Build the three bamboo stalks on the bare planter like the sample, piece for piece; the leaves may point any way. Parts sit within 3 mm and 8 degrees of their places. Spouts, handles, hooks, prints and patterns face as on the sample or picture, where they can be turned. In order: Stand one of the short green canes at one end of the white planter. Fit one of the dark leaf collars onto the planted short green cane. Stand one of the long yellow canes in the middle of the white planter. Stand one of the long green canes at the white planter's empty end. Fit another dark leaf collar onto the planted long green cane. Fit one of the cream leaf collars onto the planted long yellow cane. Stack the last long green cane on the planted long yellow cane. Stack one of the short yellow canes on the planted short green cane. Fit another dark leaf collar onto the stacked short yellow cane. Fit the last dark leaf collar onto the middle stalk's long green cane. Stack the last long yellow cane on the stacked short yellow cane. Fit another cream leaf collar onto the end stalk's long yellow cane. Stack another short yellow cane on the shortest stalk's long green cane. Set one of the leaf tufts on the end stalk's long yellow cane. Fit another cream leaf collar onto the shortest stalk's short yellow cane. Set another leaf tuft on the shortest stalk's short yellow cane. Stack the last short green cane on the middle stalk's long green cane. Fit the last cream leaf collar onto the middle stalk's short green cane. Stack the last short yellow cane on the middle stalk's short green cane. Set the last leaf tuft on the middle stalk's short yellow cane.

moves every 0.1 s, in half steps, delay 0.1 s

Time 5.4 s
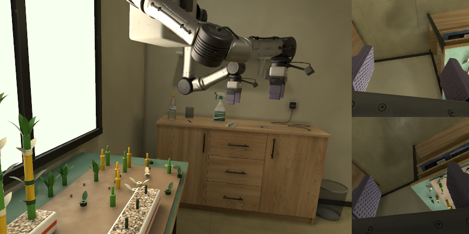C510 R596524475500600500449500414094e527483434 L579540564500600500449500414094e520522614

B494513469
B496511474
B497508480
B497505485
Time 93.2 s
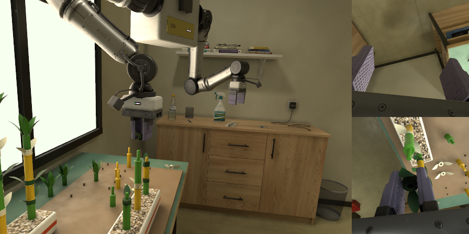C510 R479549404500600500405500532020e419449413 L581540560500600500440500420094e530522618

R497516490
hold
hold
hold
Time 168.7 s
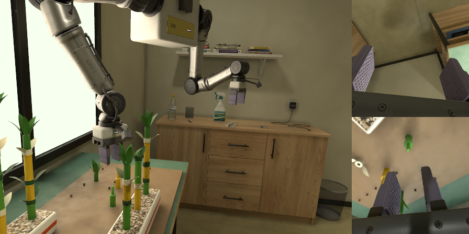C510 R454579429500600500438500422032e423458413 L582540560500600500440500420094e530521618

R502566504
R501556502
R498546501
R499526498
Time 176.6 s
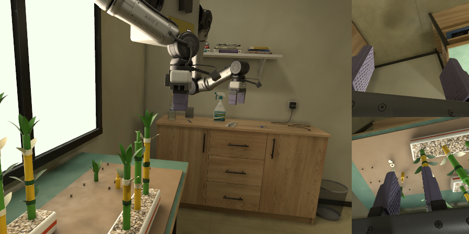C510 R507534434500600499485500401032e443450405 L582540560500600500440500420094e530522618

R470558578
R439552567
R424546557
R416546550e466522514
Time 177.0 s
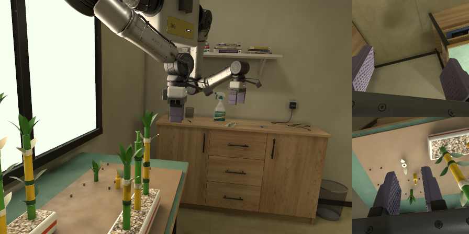C510 R499546449501600500485500401032e443458407 L582540560500600500440500420094e530522618

R417550545
R424558541
R432566535501500502500
R446572527
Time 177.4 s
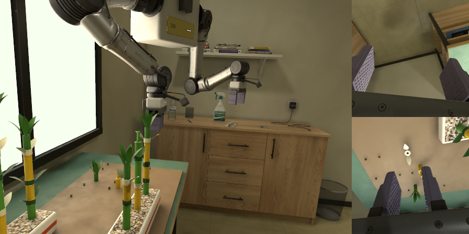C510 R484556458501600500485500401032e438463409 L582540560500600500440500420094e530522618

R457578521
R467582518e514546517
R474580514e521548518
R484578509
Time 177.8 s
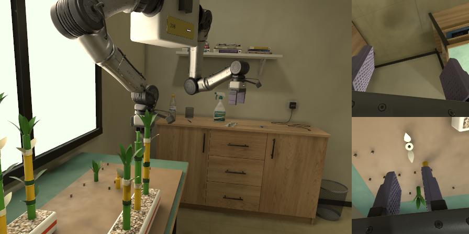C510 R474575463500600500485500401032e439475414 L582540560500600500440500420094e530522618

R486578508
R491574505
R495568503
R498556501
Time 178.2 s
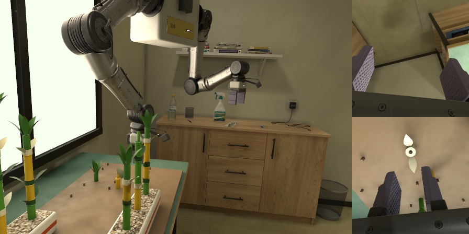C510 R471591465500600500485500401032e443485419 L582540560500600500440500420094e530522618

R498544501e519526515
R500524500
hold
R499500498
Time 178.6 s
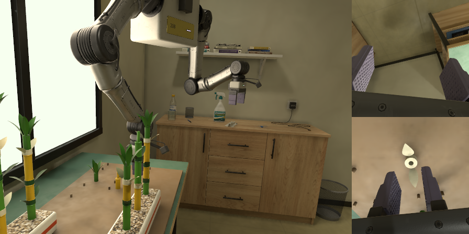C510 R471599465500600500485500401032e445488421 L582540560500600500440500420094e530522618

hold
R500502500
R499516498
R499532498
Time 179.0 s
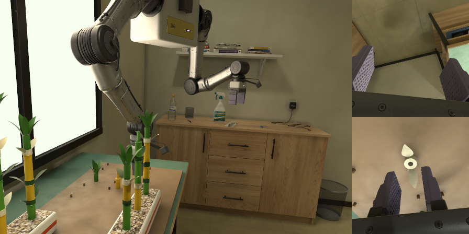C510 R471601464500600500485500401032e446489422 L582540560500600500440500420094e530522618

R500544500
R500548500500500500468
R500540500
R500526500
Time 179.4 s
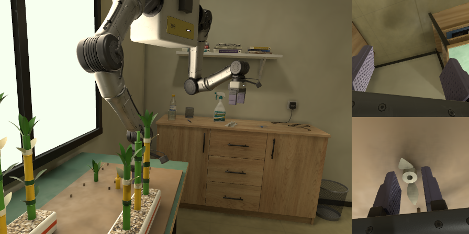C510 R471610464500600500485500401032e448495426 L582540560500600500440500420094e530522618

R500512500
hold
R500500500
hold
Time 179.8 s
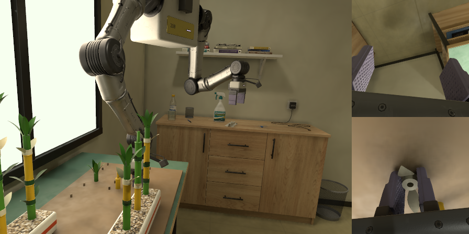C510 R471611464500600500485500401020e449496427 L582540560500600500440500420094e530522618

hold
hold
R500478500
R496450497e488468474
R482426483500504500500e469444460
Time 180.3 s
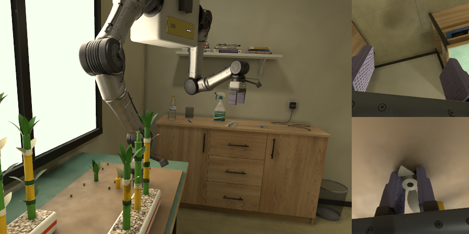C510 R471608465500600500485500401020e447493425 L582540560500600500440500420094e530522618

R467414468500508500500
R448414455500512500500
R439422447500516500500
R434432441500518500500
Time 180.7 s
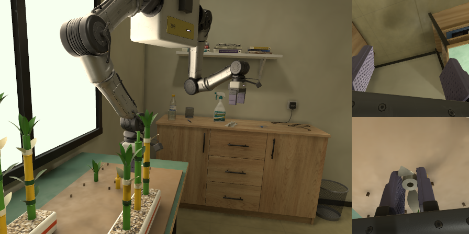C510 R463591457500600500479500402020e434476417 L582540560500600500440500420094e530522618

R430438438500518500500
R429442436500518500500
R431442433500518500500
R441438430500520500500
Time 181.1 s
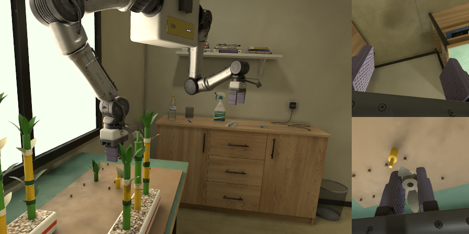C510 R448577444500600500466500406020e418458415 L582540560500600500440500420094e530522618

R455432426500522500500
R482428425500522500500
R509426425500524500500
R539428433500524500500
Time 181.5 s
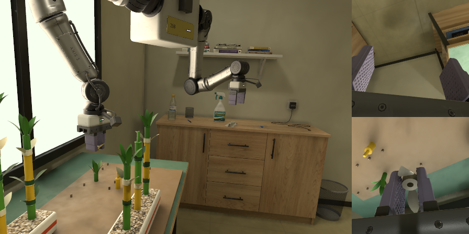C510 R440564430500600500453500412020e409444418 L581540560500600500440500420094e530522618

R561432440500522500500
R576440447500520500500
R583444452500518500500
R585446456500518500500
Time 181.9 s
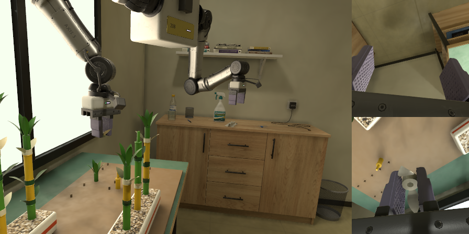C510 R454548415500600500438500422020e406437419 L582540560500600500440500420094e530522618

R584448459500518500500
R582454458500516500500
R577464461499516498500
R557486471499512498500
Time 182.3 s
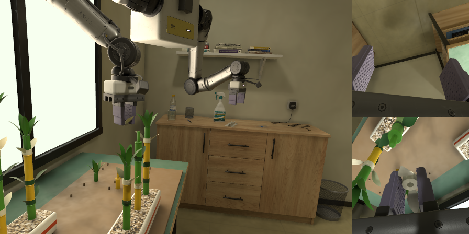C510 R472537406500600500428500430020e411439416 L582540560500600500440500420094e530522618

R534508484500506500500
R514514492
hold
hold
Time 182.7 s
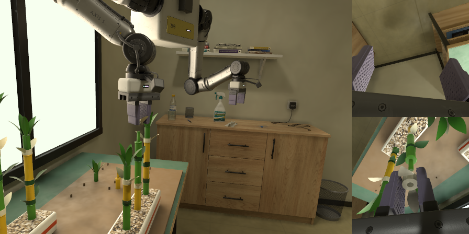C510 R479538403500600500425500433020e415442414 L582540560500600500440500420094e530522618

hold
hold
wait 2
R498512501
R497524499
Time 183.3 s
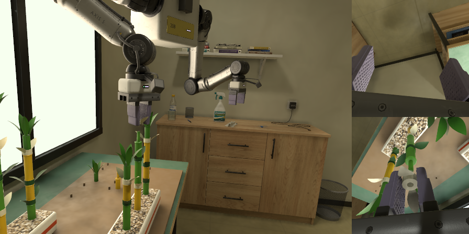C510 R479539403500600500426500433020e415442414 L582540560500600500440500420094e530522618

R498526501
R500520500
R500520500
R500520500
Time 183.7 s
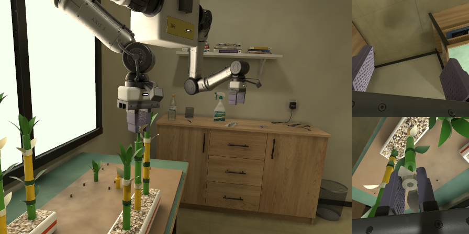C510 R478543403500600500426500433020e417444413 L582540560500600500440500420094e530522618

R500522500
R500522500
R500520500
R500518500
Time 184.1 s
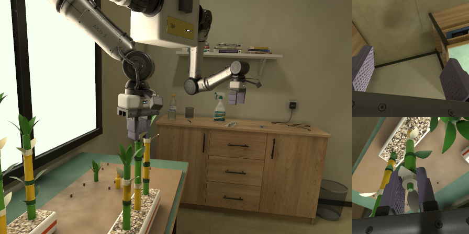C510 R478548403500600500426500433020e419447412 L582540560500600500440500420094e530522618

R500512500
hold
hold
R501502502
R503498501500502500511
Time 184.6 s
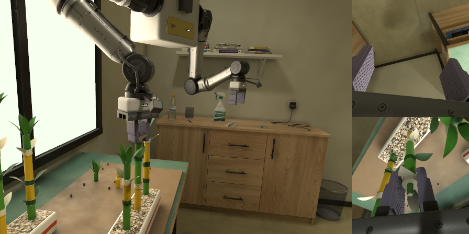C510 R478549403500600500426500433020e420447412 L582540560500600500440500420094e530522618

hold
hold
hold
hold
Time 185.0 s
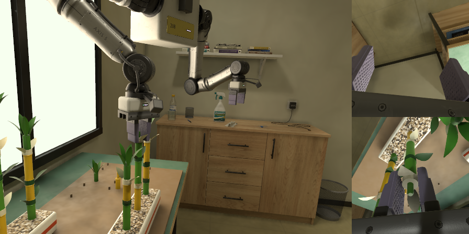C510 R479549403500600500425500434031e420447412 L582540560500600500440500420094e530522618

hold
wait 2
R500476500
R495452503
R474434512
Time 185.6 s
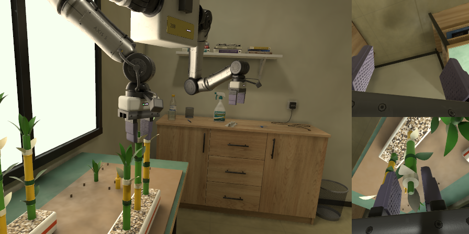C510 R479546403500600500425500434031e417444413 L582540560500600500440500420094e530522618

R453432526
R428460539500502500500
R412494548500504500500
R408518557500504500500
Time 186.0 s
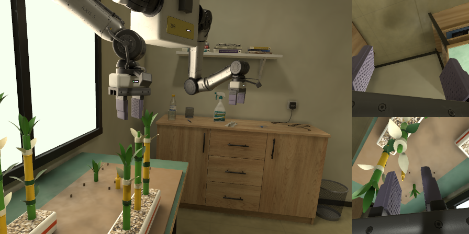C510 R467535409500600499424500435031e405434420 L582540560500600500440500420094e530522618

R415530565500504500500
R430536577500504500500
R448536588500504500500
R471534598503504501500
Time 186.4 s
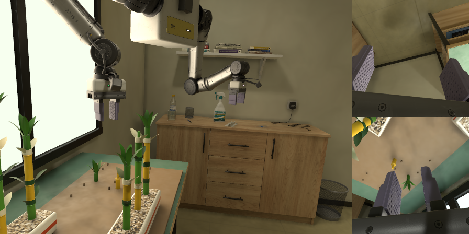C510 R452540422500600499423500437031e401430423 L582540560500600500440500420094e530522618

R490534603503504501500
R505542597500504500500
R510554590
R513566575500502500500
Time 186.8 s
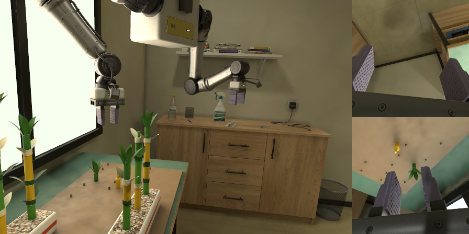C510 R448548443500600500421500439031e404437420 L582540560500600500440500420094e530522618

R510578556e562586475
R508584539500502500500e564586483
R507584526
R503584521
